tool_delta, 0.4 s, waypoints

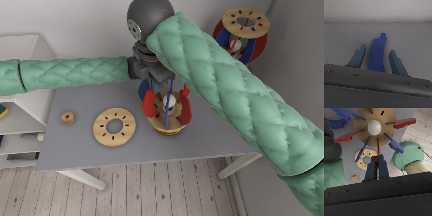R -19 418 312, 0 100 0, 60 0 -80, 5. L -68 653 610, 13 71 69, 98 0 -19, 55. Base. Camera 697, 0 86 51, 100 0 0

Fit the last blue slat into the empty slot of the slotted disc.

R500500504500500501499 L495501512
